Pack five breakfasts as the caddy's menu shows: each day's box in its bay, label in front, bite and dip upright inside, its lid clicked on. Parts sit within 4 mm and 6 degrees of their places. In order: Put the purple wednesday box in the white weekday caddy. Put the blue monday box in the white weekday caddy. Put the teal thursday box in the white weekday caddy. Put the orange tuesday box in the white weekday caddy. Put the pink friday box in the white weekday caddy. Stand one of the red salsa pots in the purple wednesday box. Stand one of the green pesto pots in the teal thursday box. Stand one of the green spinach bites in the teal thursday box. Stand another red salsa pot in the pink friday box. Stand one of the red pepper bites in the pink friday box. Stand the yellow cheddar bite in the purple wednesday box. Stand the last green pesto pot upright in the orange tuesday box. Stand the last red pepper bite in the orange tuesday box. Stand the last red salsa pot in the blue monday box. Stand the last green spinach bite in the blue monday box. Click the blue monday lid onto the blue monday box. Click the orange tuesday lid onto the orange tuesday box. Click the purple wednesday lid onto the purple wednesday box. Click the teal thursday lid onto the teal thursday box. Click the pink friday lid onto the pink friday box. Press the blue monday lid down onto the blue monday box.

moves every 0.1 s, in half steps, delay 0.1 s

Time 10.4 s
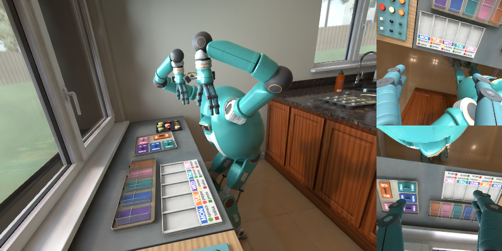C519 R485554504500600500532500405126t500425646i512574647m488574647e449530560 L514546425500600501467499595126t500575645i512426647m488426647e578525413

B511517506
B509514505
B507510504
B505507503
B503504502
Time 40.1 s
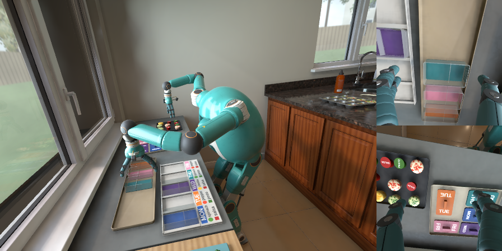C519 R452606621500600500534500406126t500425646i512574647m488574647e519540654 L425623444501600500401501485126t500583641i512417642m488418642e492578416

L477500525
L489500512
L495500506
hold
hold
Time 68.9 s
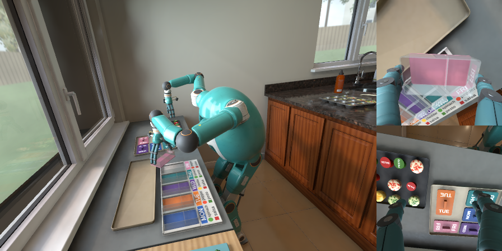C519 R452606621500600500534500406126t500425646i512574647m488574647e519540654 L454625479500600500565500576126t500577644i512425646m488425646e492578416

L531504508500562500500
L531504508500562500500
L533508506500562500500
L530510506500558500500
L521512504500540500500t500488505i500508503
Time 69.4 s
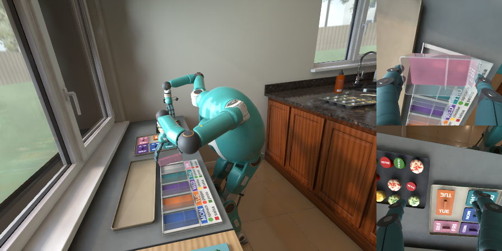C519 R452606621500600500534500406126t500425646i512574647m488574647e519540654 L462627481500600500596500527126t500577644i512424646m488425646e494579414

L511514503500522500500
L504510501500510500500
L501504501500504500500
L501502501500502500500
hold
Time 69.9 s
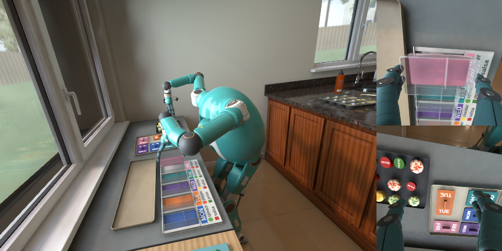C519 R452606621500600500534500406126t500425646i512574647m488574647e519540654 L464629481500600500599500516126t500577645i512424646m488424646e494580414

L500500500
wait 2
L499508499
L500518497500502500500
L500532497
L500540497500502500500
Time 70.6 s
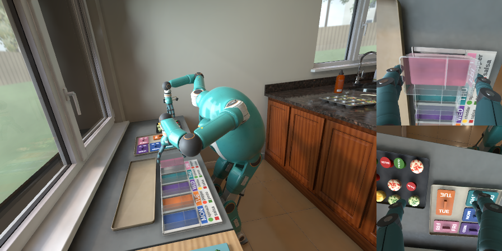C519 R452606621500600500534500406126t500425646i512574647m488574647e519540654 L464633481500600500599500515126t500577645i512424646m488424646e495582413

L500536497t500489504m500509504
L499526499
L500520500499500499500
L500516500
L500510500
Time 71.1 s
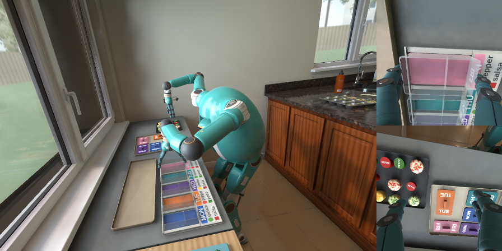C519 R452606621500600500534500406126t500425646i512574647m488574647e519540654 L464641480501600499599499514126t500577645i512424646m488424646e496586414

hold
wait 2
Lt500495502i500504502m500505502
Lt500499500i500500501m500500501
Lt500501499i500499499m500498499
Lt500503498i500498498m500498498
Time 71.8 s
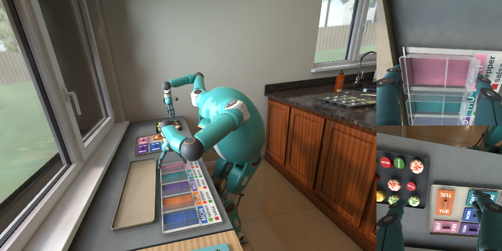C519 R452606621500600500534500406126t500425646i512574647m488574647e519540654 L464641480501600499599499514126t500577644i512422646m488422646e496586414

Lt500504498i500497498m500497498
Lt500506496i500494496m500494496
Lt500504497i500496497m500496497
hold
hold
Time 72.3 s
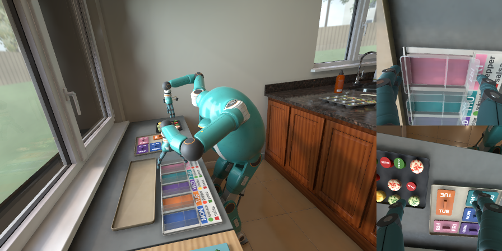C519 R452606621500600500534500406126t500425646i512574647m488574647e519540654 L464641480501600499599499514126t500583640i512418642m488418642e496586414

Lt500500501
hold
hold
Lt500499500 E493501
E472504
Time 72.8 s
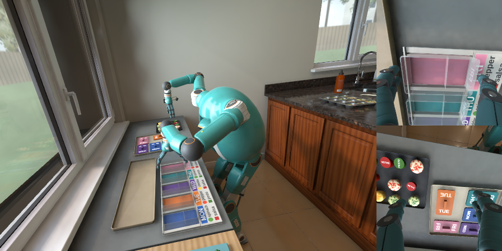C519 R452606621500600500534500406126t500425646i512574647m488574647e519540654 L464641480501600499599499514126t500583641i512418642m488418642e496586414

E442508
E409512
E381516
E362519
E354520
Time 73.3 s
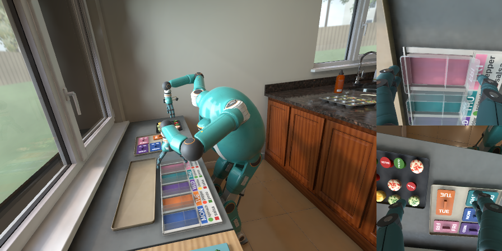C519 R452606621500600500534500406126t500425646i512574647m488574647e519540654 L464641480501600499599499514126t500583641i512418642m488418642e496586414

E359519
E376516
E403513
E437508
hold
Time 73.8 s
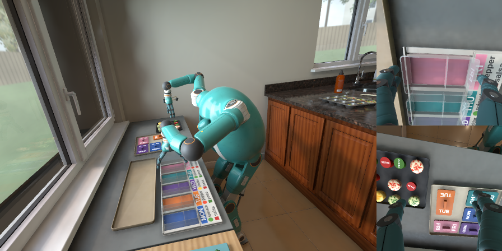C519 R452606621500600500534500406126t500425646i512574647m488574647e519540654 L464641480501600499599499514126t500583641i512418642m488418642e496586414

hold
hold
hold
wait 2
R501504508499506498500t500501500i500499500m500499500 L500488500
R501508517499510498500t500510500i500490500m500490500 L500472500
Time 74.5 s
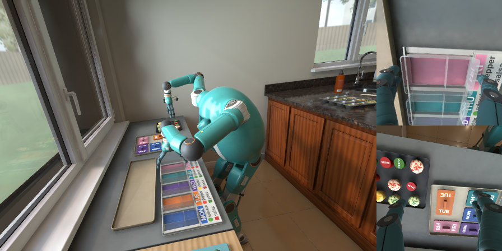C519 R452606621500600500534500406126t500425646i512574647m488574647e519540654 L464641480501600499599499514126t500583641i512418642m488418642e496586414

R501510528497516499500t500512500i500488500m500488500 L500446500503500501500
R500512535498520501500t500511500i500489500m500489500 L502428495
R501516537498520501500t500508499i500490499m500490499 L517426473500498500500
R501516537499520498500t500506500i500489500m500489500 L532436449500496500500
R503514536499520498500t500506500i500489500m500489500 L545460423500494500500
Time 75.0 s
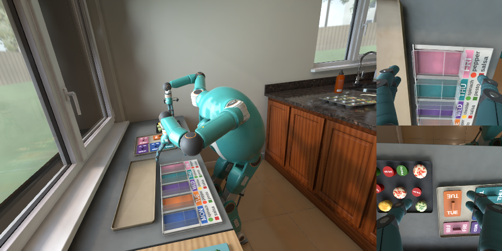C519 R452609630501600498517498402101t500440646i512558647m488558647e523540653 L466625476500600500599500515126t500583641i512418642m488418642e499576408

R502514534500520500500t500506500i500488500m500488500 L557480405500494500500
R502514534501520502500t500507500i500489500m500489500 L562492398500492500500
R501516537500520500500t500508500i500489500m500489500 L563494396498492501500
R500516535500520500500t500508500i500488500m500488500e496464486 L564494398497492499500
R500516535500522500500t500509500i500489500m500489500e486436473 L567494399497492499500
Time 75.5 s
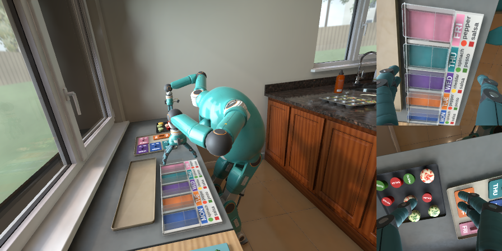C519 R453614640501600497498497400075t500449646i512541647m488541647e524536652 L482620450499600501598500522126t500583641i512418642m488418642e531568390

R500516535502522499500t500509500i500495500m500495500e485448476 L569490398499492498500
R502516534500520500500t500509500i500496500m500496500e494486492 L572486401499494498500
R503514536501520502500t500511500e503504501 L576480405497494499500
R502514539501520502500t500503499i500495499m500495499 L581476410497492499500
R502516539500520500500t500515497i500486497m500486497 L582474414497492499500e624396568
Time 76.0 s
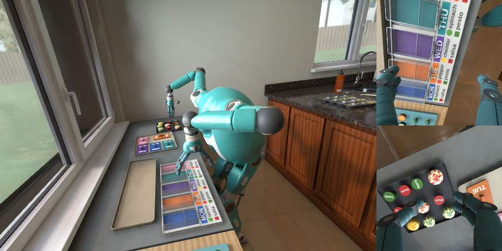C519 R453618650500600498478498402053t500463646i512533647m488533647e523530649 L502616424500600501596500529126t500583641i512418642m488418642e571543393

R501516537500520500500t500503500i500498500m500498500 L585470415497492499500e609414579
R500516535500520500500t500515497i500492498m500492498 L589466419499492498500
R502516534500520500500t500497501i500507501m500507501 L590464426499494498500
R503516536500522500500 L580464434499494498500e572486560
R501514537502522499500 L568470446499494498500e563522534
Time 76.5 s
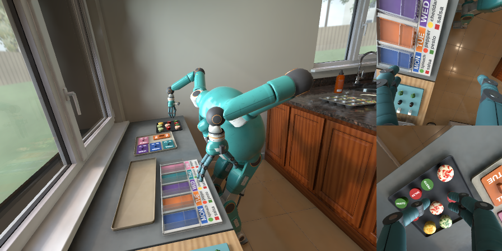C519 R454622660499600497460497408037t500473644i512527646m488527646e521531650 L525608403499600501593500537126t500583641i512418642m488418642e597527414

R500514535502520499500 L548480461e544530516
R500514535500520500500 L529488476498498496500e527524506
R501516537500520500500 L513494490e511514500
R501516537500520500500
R501516537500520500500
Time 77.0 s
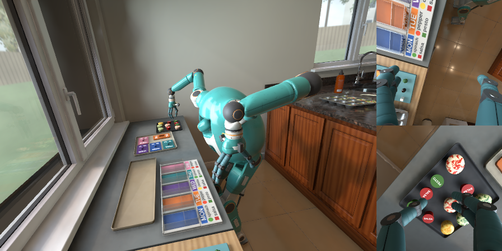C519 R454626670499600498443498418047t500468645i512531646m488531646e518533651 L535604396500600501592500539126t500583641i512418642m488418642e604532416

R502516534500520500500
R500512526500516500500
R500508520500510500500
R500504511500506500500
R500502504
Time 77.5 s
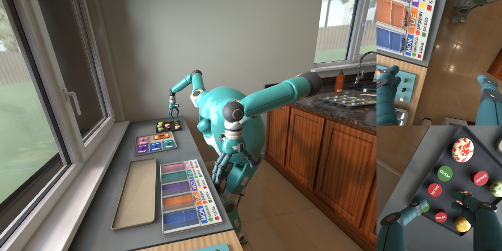C519 R455630677499600498431498427047t500468645i512532646m488531646e515535652 L535604396501600501592499539126t500583641i512418642m488418642e604532416

hold
hold
hold
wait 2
R503508501
R503520503501502502500
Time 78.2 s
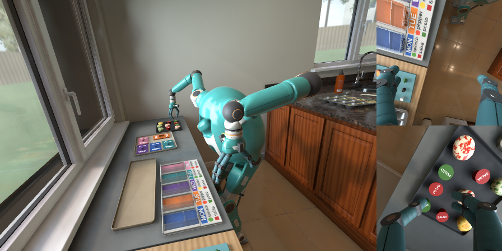C519 R455631678499600498431498428047t500468645i512532646m488532646e515535652 L535604396501600501592499539126t500583641i512418642m488418642e604532416

R506534504
R509544505
R508542503
R503534503
R501526502
